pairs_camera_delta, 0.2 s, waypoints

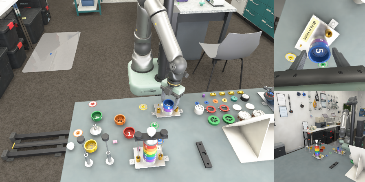R 165 63 1005, -9 81 58, 72 46 -53, 68. Camera 789, 0 -75 -66

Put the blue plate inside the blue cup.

position x=+0 y=-13 z=-11 rotation rx=+0.0 ry=+0.1 rz=-0.1
